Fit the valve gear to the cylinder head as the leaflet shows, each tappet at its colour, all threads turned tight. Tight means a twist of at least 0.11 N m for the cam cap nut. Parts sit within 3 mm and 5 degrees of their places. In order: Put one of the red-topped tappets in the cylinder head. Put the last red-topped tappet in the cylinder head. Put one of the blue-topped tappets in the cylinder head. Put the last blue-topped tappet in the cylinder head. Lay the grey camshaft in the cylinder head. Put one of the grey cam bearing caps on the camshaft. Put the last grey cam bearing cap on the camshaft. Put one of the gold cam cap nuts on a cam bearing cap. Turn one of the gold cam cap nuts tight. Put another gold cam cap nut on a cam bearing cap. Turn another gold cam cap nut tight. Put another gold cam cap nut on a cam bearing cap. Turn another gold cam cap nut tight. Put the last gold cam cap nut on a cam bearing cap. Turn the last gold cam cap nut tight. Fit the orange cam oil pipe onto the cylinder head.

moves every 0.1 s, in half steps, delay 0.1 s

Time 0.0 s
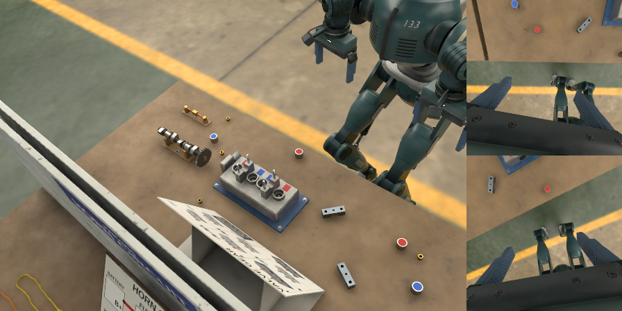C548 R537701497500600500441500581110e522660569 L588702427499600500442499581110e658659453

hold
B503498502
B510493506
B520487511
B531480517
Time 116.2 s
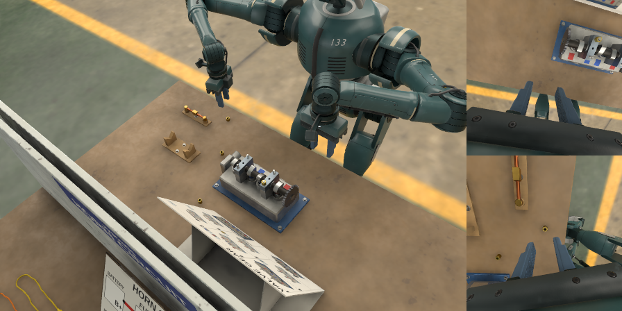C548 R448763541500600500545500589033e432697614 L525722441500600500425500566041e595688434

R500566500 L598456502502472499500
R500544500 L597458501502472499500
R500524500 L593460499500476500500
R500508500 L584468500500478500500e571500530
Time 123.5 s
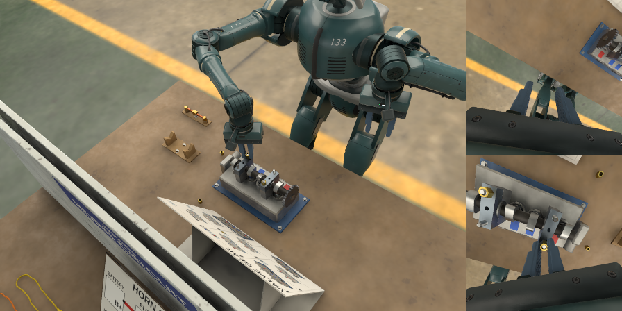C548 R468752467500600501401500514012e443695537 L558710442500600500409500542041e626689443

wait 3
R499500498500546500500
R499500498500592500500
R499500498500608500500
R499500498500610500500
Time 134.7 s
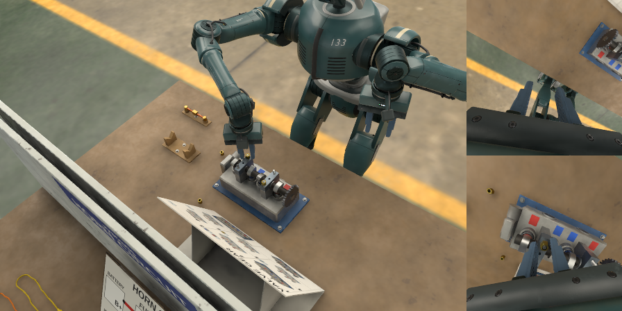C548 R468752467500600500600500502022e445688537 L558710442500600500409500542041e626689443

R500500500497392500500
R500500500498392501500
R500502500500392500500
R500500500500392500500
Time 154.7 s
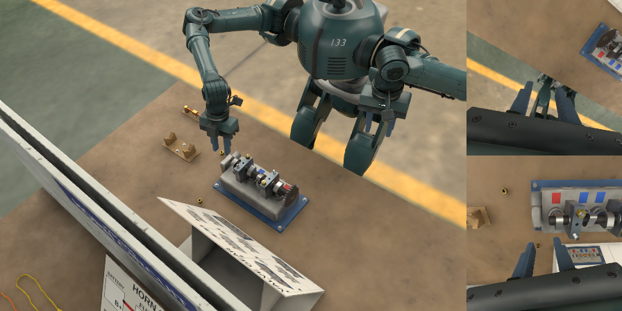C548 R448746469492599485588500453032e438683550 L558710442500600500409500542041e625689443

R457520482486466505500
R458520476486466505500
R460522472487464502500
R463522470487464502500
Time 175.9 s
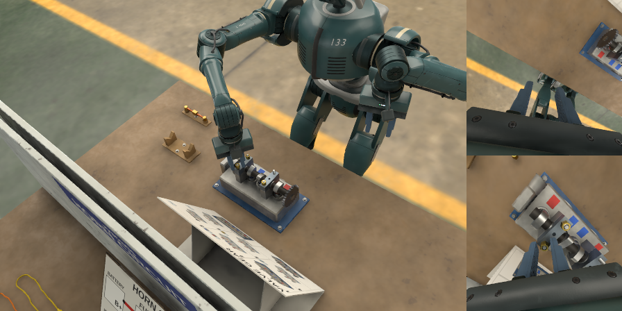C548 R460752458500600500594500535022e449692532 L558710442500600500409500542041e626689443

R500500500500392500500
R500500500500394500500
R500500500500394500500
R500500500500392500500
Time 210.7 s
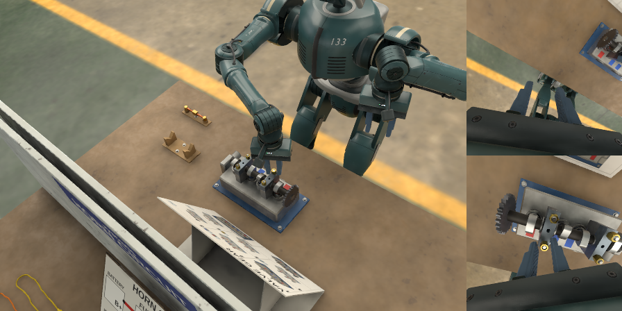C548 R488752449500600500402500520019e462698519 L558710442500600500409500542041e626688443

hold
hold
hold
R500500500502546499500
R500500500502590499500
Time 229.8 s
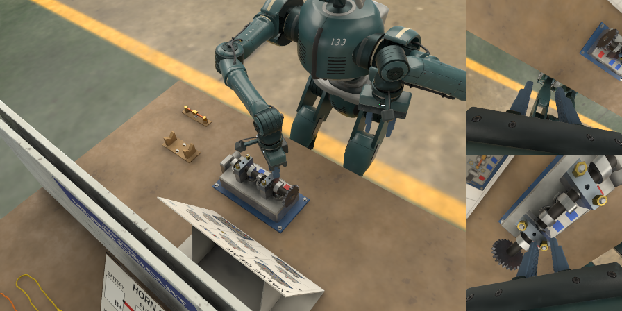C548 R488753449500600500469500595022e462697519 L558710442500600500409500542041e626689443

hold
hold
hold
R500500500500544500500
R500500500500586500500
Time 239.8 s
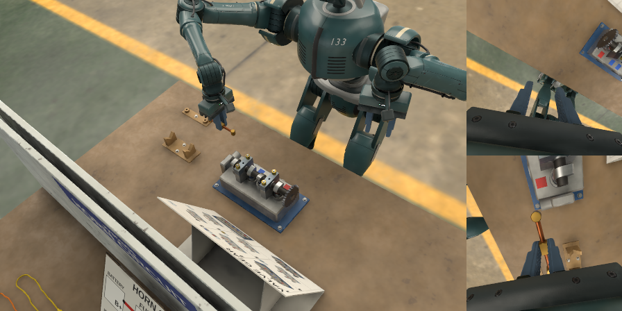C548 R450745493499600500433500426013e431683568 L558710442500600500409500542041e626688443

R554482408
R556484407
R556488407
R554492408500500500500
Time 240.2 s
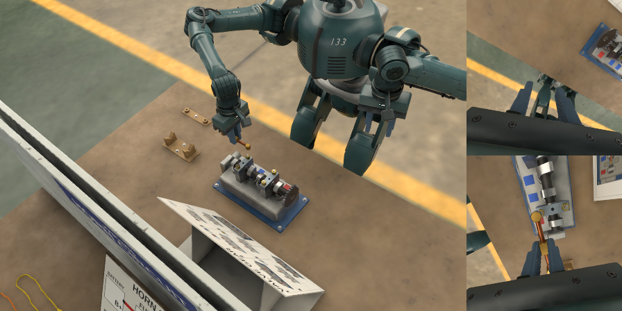C548 R462741473500600500433500426013e440681547 L558710442500600500409500542041e626688443

R554500411
R546518424
R533536444
R515540469
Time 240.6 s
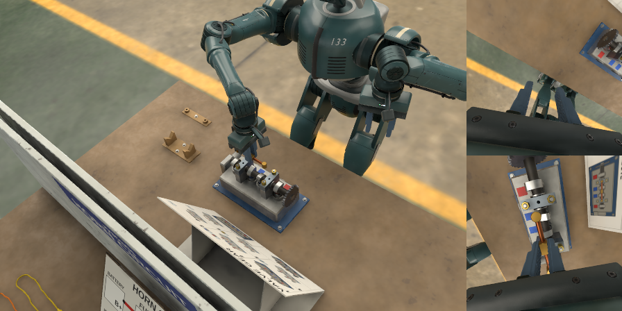C548 R473743455500600500433500426013e454684529 L558710441500600500409500542041e626688443

R503532490
R500518500
hold
hold
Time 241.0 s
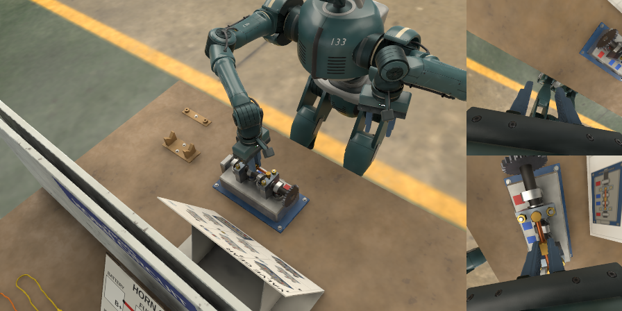C548 R474749453500600500433500426013e457688525 L558710442500600500409500542041e626688443

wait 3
R500504500
R501508502
R501512502
R500512500
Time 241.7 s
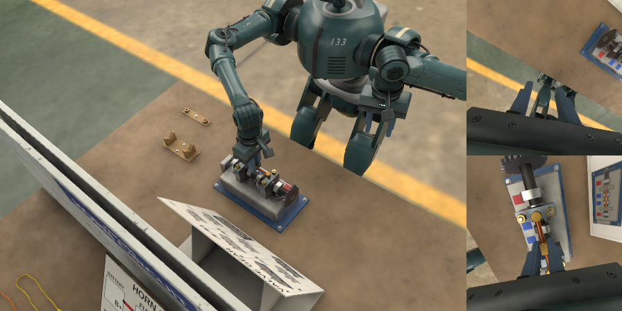C548 R474750453499600500433500426013e456689526 L558710442500600500409500542041e626688443

R500512500
R501510502
R498510501500500500500
R500500500
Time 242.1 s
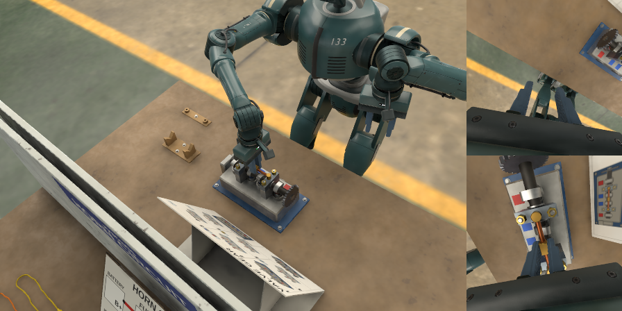C548 R474751453500600499433499426013e456689526 L558709442500600500409500542041e626688443

hold
hold
hold
hold
hold
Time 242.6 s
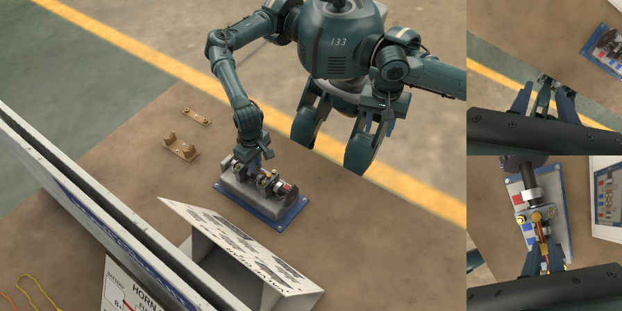C548 R474751453500600500433500426013e456689526 L558710442500600500409500542041e626688443

R498504501
R498508501
R498512501501500502500
R498516501
R498520501
R498520501503500500500
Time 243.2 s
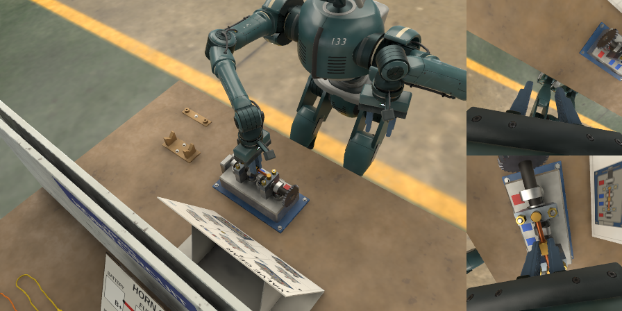C548 R474752453499600500433499426014e456690525 L558710442500600500409500542041e626688443

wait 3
R498510501
R498506501
R498502501
R498500501
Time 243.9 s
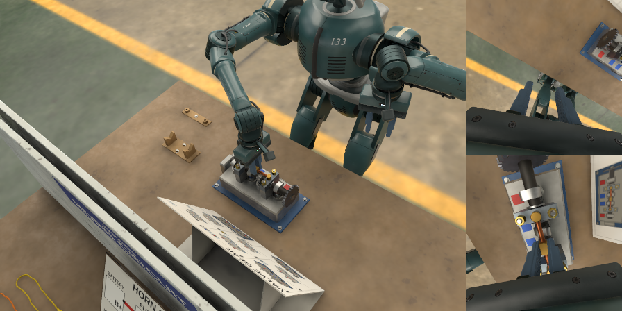C548 R474753453499600500433500426013e456690525 L558710442500600500409500542041e626689443

hold
hold
R498498501
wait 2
R498482501500500500510
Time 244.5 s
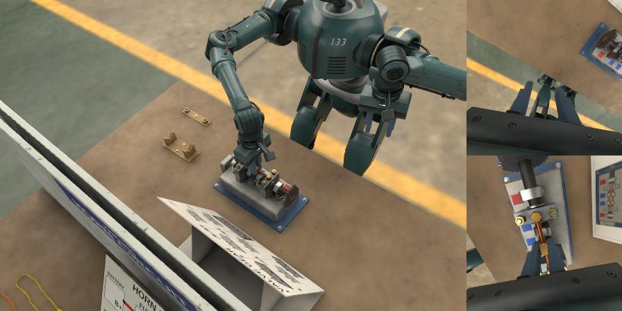C548 R474753453499600501433500425013e456690525 L558710441500600500409500542041e626688443

R497464502
R491436514
R481426529500500500540
R469422545500500500540
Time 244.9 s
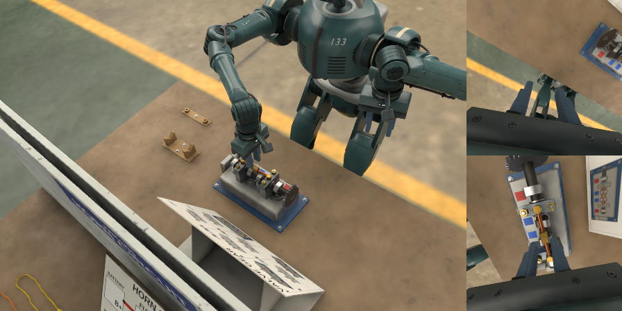C548 R473743455499600501433500426027e456686527 L558709442500600500409500542041e626688443

R463424557500500500538
R456428565
R455432567
R457440563
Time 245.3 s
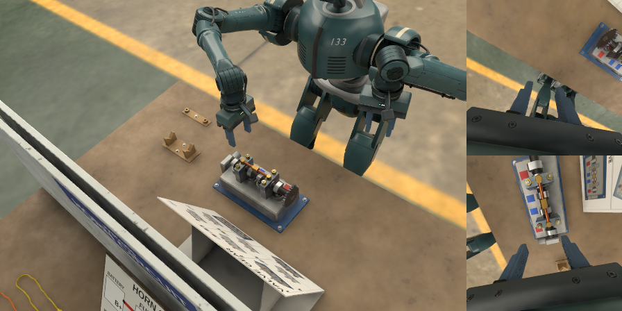C548 R464727468499600500433499426063e448677539 L558710442500600500409500542041e626688443

R461454556
R474478539
R485498521
R493506508
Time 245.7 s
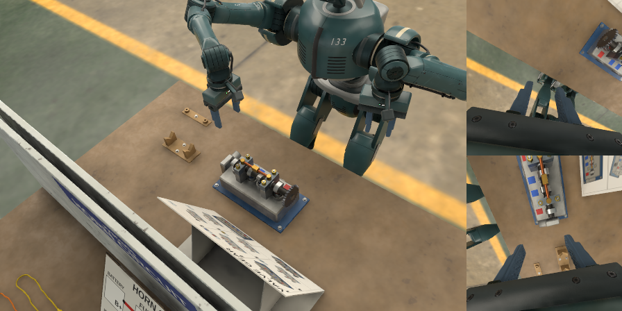C548 R457719478499600500433500426070e442673550 L558710442500600500409500542041e626688443

R498504501
hold
hold
hold
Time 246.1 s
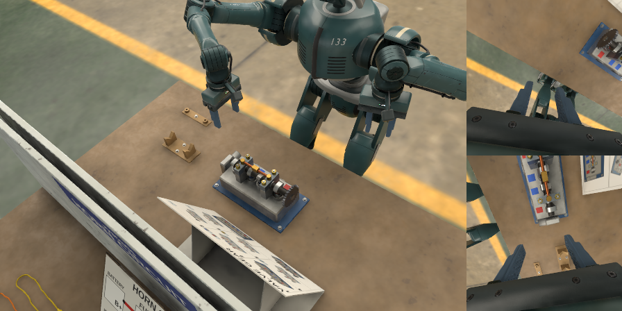C548 R457720479499600501433500426070e442673551 L558710442500600500409500542041e626688443

hold
hold
hold
hold
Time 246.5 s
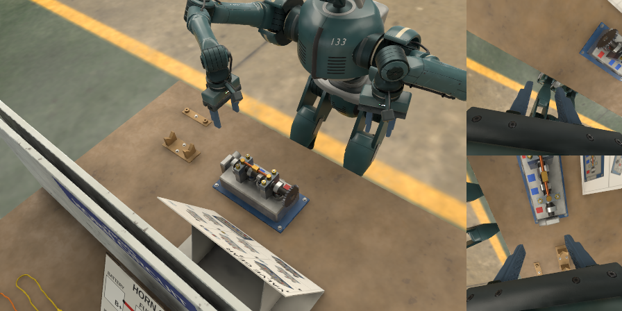C548 R457720479499600501433500426070e442673551 L558710442500600500409500542041e626688443

hold
hold
hold
hold
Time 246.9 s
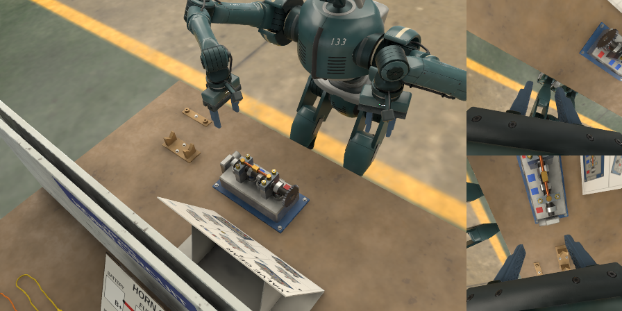C548 R457720479499600501433500426070e442673551 L558710442500600500409500542041e626688443

done
